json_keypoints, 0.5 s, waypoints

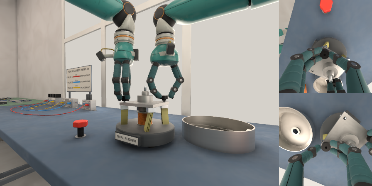R 585 -29 134, -1 0 -100, -16 99 0, 24, tips 0 -21 145, 12 19 146, -12 20 146. L 551 90 130, 0 -1 -100, 100 -1 0, 15, tips 0 16 145, 12 -17 146, -12 -15 146. Base. Camera 187 9 143, 99 10 -2, 10 -99 0
{"right": {"points": [585.8, -28.9, 253.8, 588.6, -50.6, 133.8, 581.7, -7.6, 133.7], "thumb": [0.0, -21.2, 145.4], "index": [11.5, 19.1, 146.5], "middle": [-11.5, 19.7, 146.1]}, "left": {"points": [551.0, 91.5, 250.1, 568.2, 90.3, 130.0, 533.1, 90.5, 130.1], "thumb": [0.0, 16.2, 144.8], "index": [11.5, -16.8, 145.7], "middle": [-11.5, -15.1, 146.0]}, "base": [0.0, 0.0, 0.000]}

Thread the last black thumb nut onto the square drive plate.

{"right": {"points": [586.4, -28.5, 253.5, 609.3, -34.6, 133.6, 564.7, -22.7, 133.4], "thumb": [0.0, -22.3, 145.4], "index": [11.5, 21.3, 146.5], "middle": [-11.5, 19.9, 146.1]}, "left": {"points": [550.1, 90.0, 250.1, 553.6, 79.8, 130.2, 545.7, 98.4, 130.0], "thumb": [0.0, 7.2, 140.9], "index": [11.5, -8.8, 142.7], "middle": [-11.5, -7.3, 143.1]}}
